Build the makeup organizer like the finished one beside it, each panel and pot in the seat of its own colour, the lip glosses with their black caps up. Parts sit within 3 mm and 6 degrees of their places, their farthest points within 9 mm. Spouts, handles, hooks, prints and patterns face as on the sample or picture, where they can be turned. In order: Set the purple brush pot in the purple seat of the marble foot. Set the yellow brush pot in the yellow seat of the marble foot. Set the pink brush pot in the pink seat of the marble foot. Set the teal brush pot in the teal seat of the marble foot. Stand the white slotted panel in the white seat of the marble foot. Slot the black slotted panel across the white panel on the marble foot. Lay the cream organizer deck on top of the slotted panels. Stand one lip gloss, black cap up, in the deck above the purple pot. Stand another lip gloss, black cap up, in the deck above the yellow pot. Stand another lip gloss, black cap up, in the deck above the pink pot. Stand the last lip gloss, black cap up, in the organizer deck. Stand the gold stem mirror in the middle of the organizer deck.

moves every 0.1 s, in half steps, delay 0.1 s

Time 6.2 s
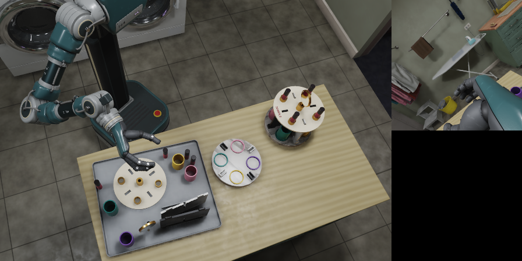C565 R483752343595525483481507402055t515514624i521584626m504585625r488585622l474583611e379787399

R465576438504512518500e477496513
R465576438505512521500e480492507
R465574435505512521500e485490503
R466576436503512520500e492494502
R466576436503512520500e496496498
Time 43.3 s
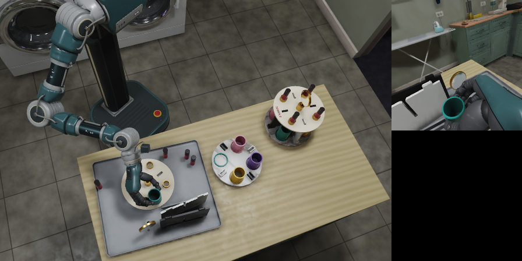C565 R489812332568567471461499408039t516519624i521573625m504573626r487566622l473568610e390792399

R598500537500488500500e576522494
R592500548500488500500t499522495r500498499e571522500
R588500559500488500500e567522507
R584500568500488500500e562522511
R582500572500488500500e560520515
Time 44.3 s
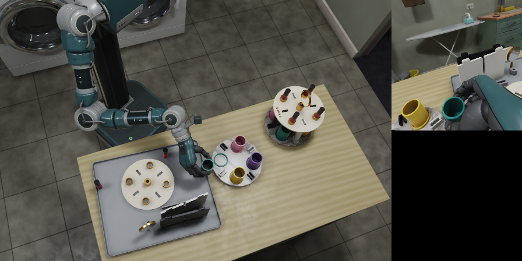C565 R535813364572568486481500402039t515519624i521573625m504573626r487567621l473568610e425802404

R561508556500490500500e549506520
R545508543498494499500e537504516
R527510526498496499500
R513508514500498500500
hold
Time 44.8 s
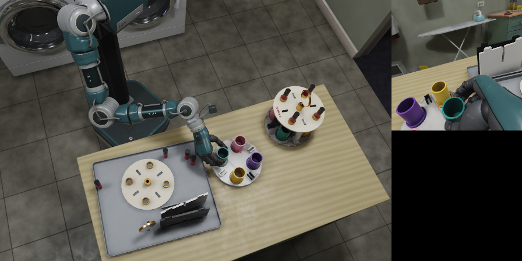C565 R546815373573568490487499401039t515519624i521573625m504573626r487567621l473568610e434804408

hold
R498500504
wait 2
R500500500
R500502500
R502504501
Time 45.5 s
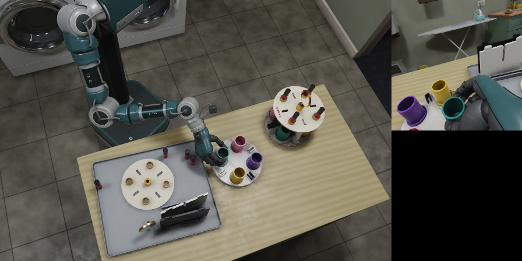C565 R546816373573568490487499401039t515519624i521573625m504573626r487567621l473568610e434804408

R501508503
R501510503
R499510502
R501508503
R501508503
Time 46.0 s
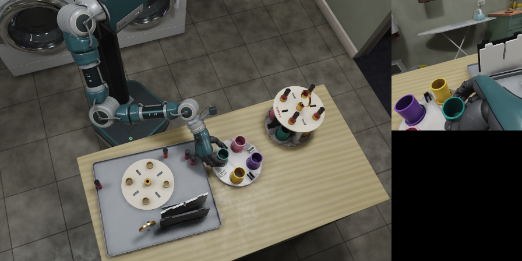C565 R546818373573568490487499401039t515519624i521573625m504573626r487567621l473568610e433804409

R501506503
R499504502
R499502502
hold
hold
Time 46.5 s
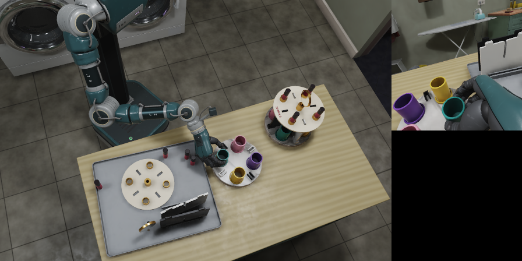C565 R546819373573568490487499401039t515518624i521573625m504573626r487567621l473568610e433804409

R499500502t500511498i500493499m501496499r500499500
R501498503t500501500i500500501m500499500r500500501
Rt500499500i500501500m500501500r500501500l500501500
Rt500499500i500502500m500502500r500502500l500502500
Rt500499500i500502500m500503500r500503499l500503500
Rt500498500i500503500m500503500r500503500l500504500
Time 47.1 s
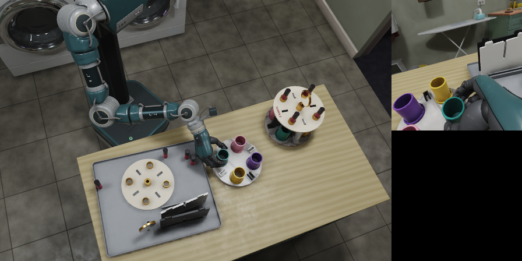C565 R546819373573568490487499401044t515516625i521575626m504575626r487569622l473570610e434804409

Rt500493500i500508500m500508500r500511500l500513500
Ri500508500m500508500r500512500l500516500
Rr500512500
Rr500508500
R498496504
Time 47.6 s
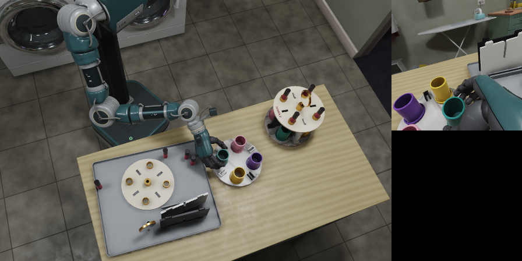C565 R546819373573568490487499401059t515509625i521584626m504584626r487583622l472587610e434804409

R495490504
R491480504
R486466504
R484454505e493488483
R484446505
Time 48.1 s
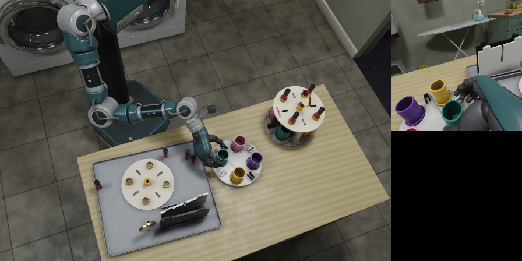C565 R543813374573568490486499401060t515509625i521584626m504584626r487585622l472587610e432803407

R485448506
R491458504
R495472504
hold
hold
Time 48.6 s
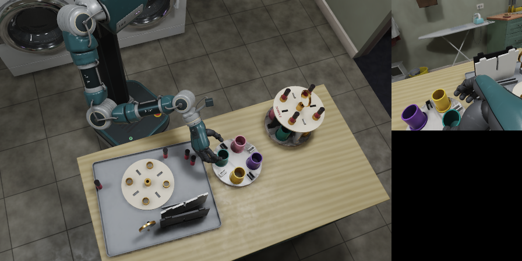C565 R541804374573568490487499401060t515509625i521584626m504584626r487585622l472587610e432802405

hold
Ri500501500m500500499
Rt500497500i499506500m500493498r501496499l500499500
Rt500489500i497513500m501476485r501481492l502486500
R501498503t500483500i495518499m502462463r502460472l505464490
Rt500482498i495516497m502469455r502460457l506455468
Rm501484468r502475457l504468453
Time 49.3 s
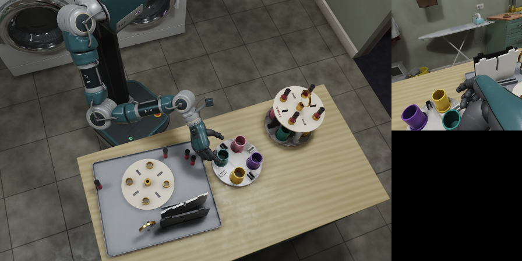C565 R541804374573568490487499401067t515493624i517603625m505547592r489547596l477551600e432802405

Rl502488461
Rm500499494l500498482
Rt500499500m500500495l500500494
Rr500500498
Rr500500498
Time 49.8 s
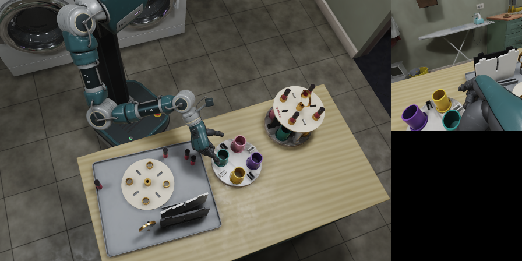C565 R541804374573568490487499401070t515487623i515602625m506544574r490539570l478538561e432802405

hold
R497498501500498500500t500504501i500496500r500501497
R496496495501496503500t500510501i500491500
R491492484500494509500t500512501i500490500
R482488470497492514500t500514501
R474484456497486519500t500513500i500493499e478466456
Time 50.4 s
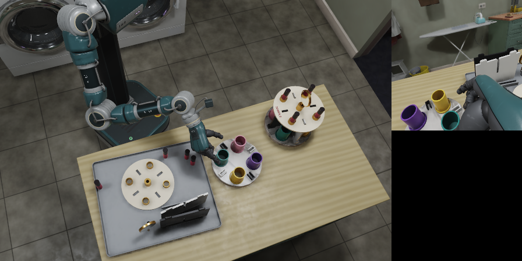C565 R540803371570570492490499401054t515498624i515591626m506544574r490540566l478539560e431799402

R467478443497482523500t500513500i500489500e475454445
R463474434496480528500t500511500i500488500e473448444
R462474432495478529500t500511500i500488500e478446449
R462474432495478529500t500510500i500488500e479446455
R462476432495478529500t500509500i500488500
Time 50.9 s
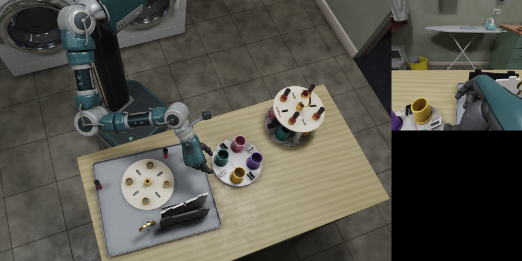C565 R531799355554584500508495400029t515516625i515576626m506544574r490540566l478539560e425787389

R462476432497478530500t500509500i500493500
R462476432497478530500t500509500i500494500
R461476433496478528500t500502499i500495499l501501499
R463476434496478528500t500500499i500498500
R465476438495480527500t500501500i500498500
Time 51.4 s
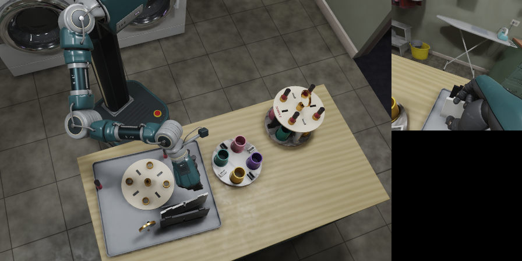C565 R520793337530595505528497404012t515526624i516565625m506544574r490540566l479539560e423774381

R470480447496482525500t501510498i501492498m500500499r500500499l500500499
R475484459497486519500t500499501i499499500m500500501r500500501l500499500
R483488473498492512500t499499500
R490492485498496508500t499498501r500500501l500500501
hold
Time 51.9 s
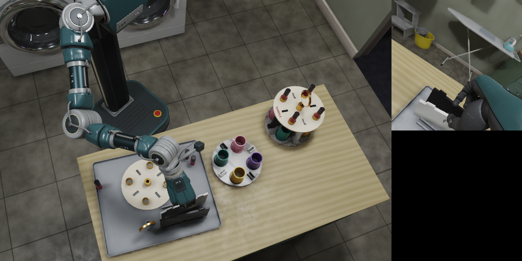C565 R513790324512599506540500408011t515527624i515563625m506544575r490540566l479539559e425767378

Ri500501500
hold
hold
R501506503495500497500
R500512504490500497500
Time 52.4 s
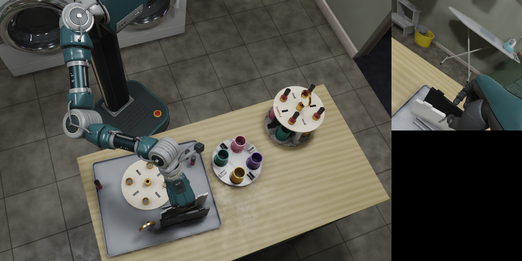C565 R513790324512599504541499409010t515529624i515564625m506544575r490540566l478539560e425767378

R497522505487502495500
R499530506485502494500
R500536504487502495500e478518506
R501536503493500496500
R503536504
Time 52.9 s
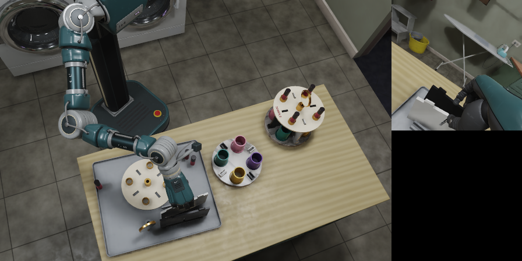C565 R513798324516599494540488409010t515529624i515564625m506544575r490540566l478539560e420772380

R503536504
R502534505
R500530504t500503500i500497500
R501522503t500505500i500495500
R502514501i500495500
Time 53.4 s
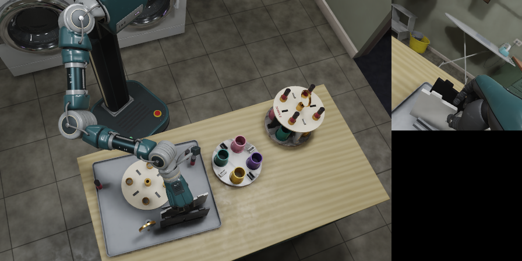C565 R513806324516599494540488409006t515531624i515562626m506544575r490540566l478539560e419775381

Rt500504500i500495500
R500500500t500504500i501495500
Rt500504500i501495500
Rt500504500i501494500
Rt500505500i501494500
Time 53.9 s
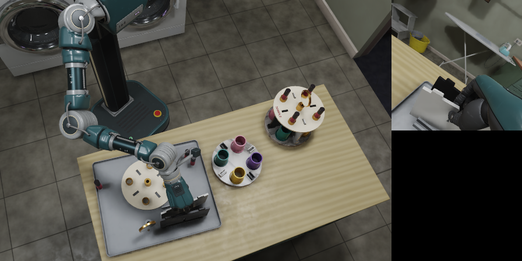C565 R513807324516599494540488409000t515536625i516556626m506544575r490540566l478539560e420775381

R500498504t500508497i501491496m500500499r500500499l501500499
Rt502517493i503483492m501500497r500500497l501500497
Rt503525489i504477488
Rt503524490i504478489m500500497r500500497
R501492503i504477489m500500497r500500497l501500497
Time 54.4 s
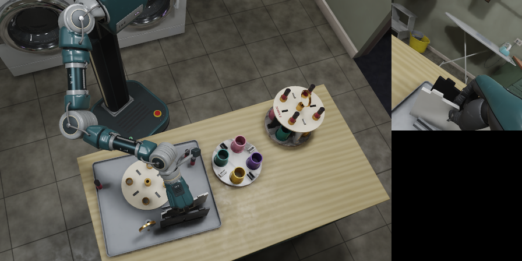C565 R513808324516599494540488409000t515538624i517553625m507544572r490540564l479539557e420775382

R501484503m500500497
R498470504m500500497r500500497
R498460504m500500497r500500497l500500498
R500448504
R502440508m500500497r500501497l500501498
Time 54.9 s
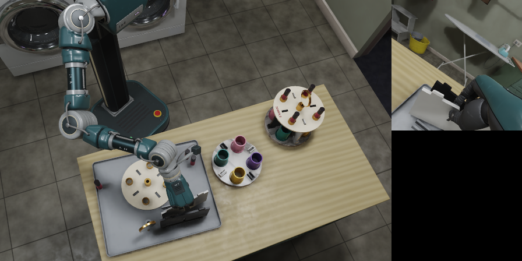C565 R513800324516599494540488409000t515538624i516553625m506544567r490540559l479539554e420773380

R515438519500498500500
R528442531500494500500m500500497l500501498
R548450549500492500500
R563456564499490502500m500501498r500501499l500501499e548484499
R572462573499488502500
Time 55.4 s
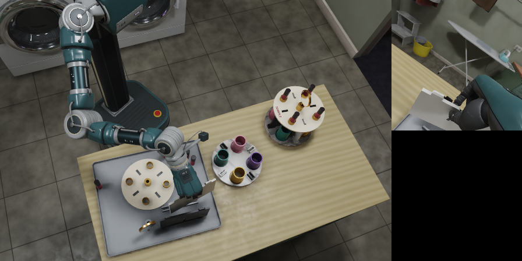C565 R523787333516599495544488411000t515538624i516553625m506544564r490541557l478541551e428769379

R575464575500488500500
R576472578500488500500m500500499r499501499l500501500
R576478578500486500500
R576490578500486500500
R577504576500488500500
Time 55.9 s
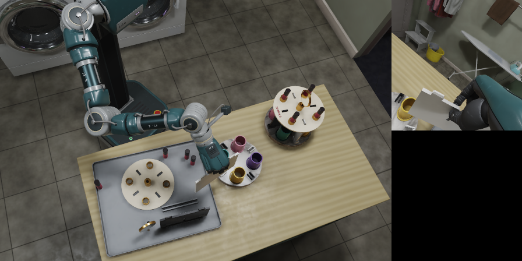C565 R543781352516599497555488417000t515538624i516553625m506545563r490542556l478542551e445767383

R576518578500488500500
R575528575498488499500e553504529
R567536569498488499500
R557542558501490498500
R540544544501492498500
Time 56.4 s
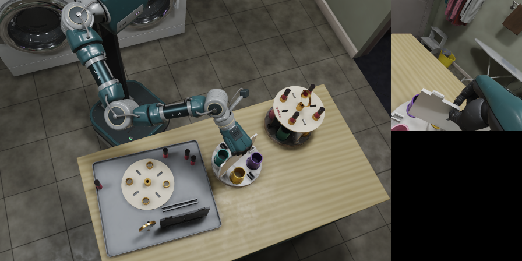C565 R561789370517599499563488423000t515538624i516553625m506545563r490542556l478542551e458769391

R526540528
R512530516
R503520506t504524490r500501499
hold
R499500502
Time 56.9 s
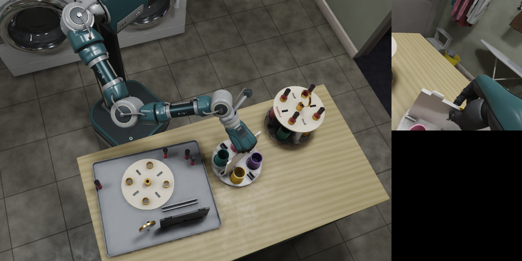C565 R565796374517598499564488424000t515538624i516553625m506545563r490543556l478542551e459773393

hold
hold
R500500504499502502500
R501502503500504504500
R501502503500508504500
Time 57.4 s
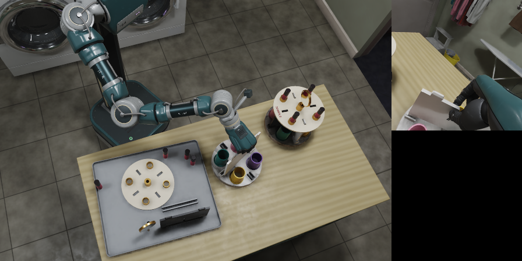C565 R565797374516599499563489423000t515538624i516553625m506545563r490543556l478542551e460772394

R501502503500510504500
R501502503500508504500
R501500503500506504500
R500500504
hold
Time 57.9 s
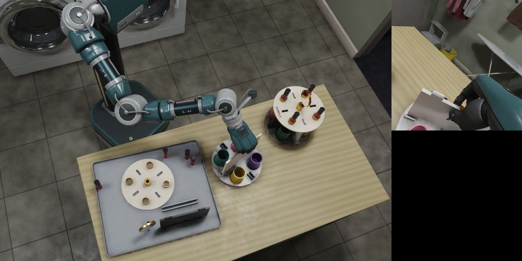C565 R565798374512599498559491420000t515538624i516553625m506545563r490543556l478542551e463771395

hold
R499498502
hold
R498500504t505524490i504478490
R498502504497500501500
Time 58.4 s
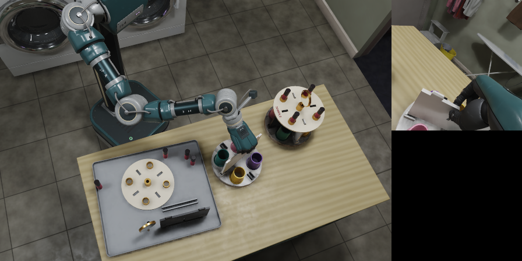C565 R565798374512599498559491420000t515538624i516553625m506545563r490543556l478542551e463771395

R498506504
R500508504
R500510504
R500508504
R498508504
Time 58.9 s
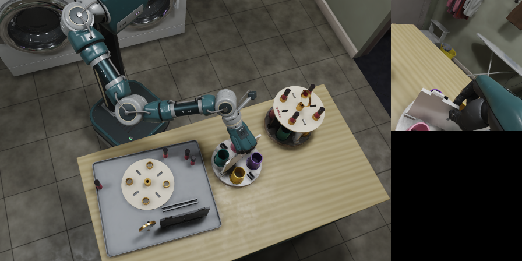C565 R565800374512599497559491420000t515539624i517554626m506545563r490543556l478542551e463773396

R498512504
R499516502
R501518503
R500516504
R498518504
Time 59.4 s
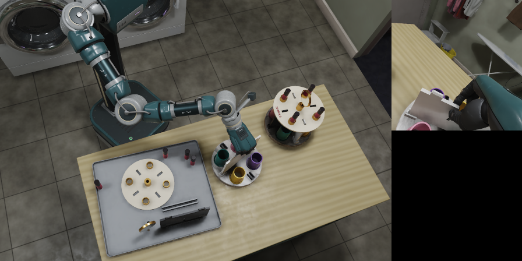C565 R565802374512599497559490420000t516539624i517554626m506545563r490543556l478542551e463774396

R497516501
R497516501
hold
hold
R500512504501498503500
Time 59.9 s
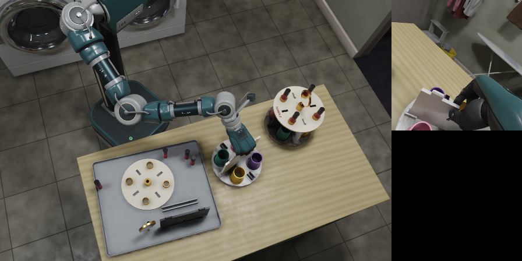C565 R565803374513599497559490420000t515539624i517554626m506545563r490543556l478542551e462774396

hold
hold
R498504504500500500500t504517493i503482492
R498498504t501506498i500494498
Rt500499500i501501500
R498498504t500499500i501502500
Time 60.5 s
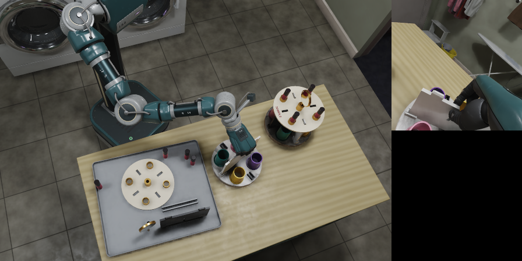C565 R565803374512599497559490420000t515537624i516555626m506545563r490543556l478542551e462774396

Rt501499500i501502500
Rt501498500i500502500
Rt500495500i499506500m500500502r500499501l500499501
Rt500492500i498508500r500499502l500500503
Rt500494500m500499507r500498506l500499504
Rm500499504r500499504l501498506
